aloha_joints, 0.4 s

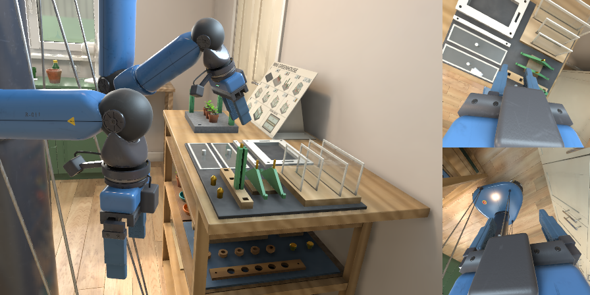R joints 7 -34 131 0 -96 -7, 225 -235 45, 0 0 -100, 0 -100 0, 94. L joints -26 -11 136 -27 -107 48, 396 169 183, 41 28 -87, 55 -83 0, 37. Torso joints 831. Base. Camera 374 -694 393, -2 94 -33, 100 5 8
[-0.452, -0.192, 2.367, -0.464, -1.865, 0.829, 0.39, 0.129, -0.598, 2.280, -0.001, -1.681, -0.129, 1.00, 0.831, 0.000, 0.000, 0.000]

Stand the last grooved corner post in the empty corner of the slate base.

[-0.673, -0.130, 2.268, -0.456, -1.821, 0.836, 0.39, 0.129, -0.598, 2.280, -0.001, -1.681, -0.129, 1.00, 0.831, 0.000, 0.000, 0.000]
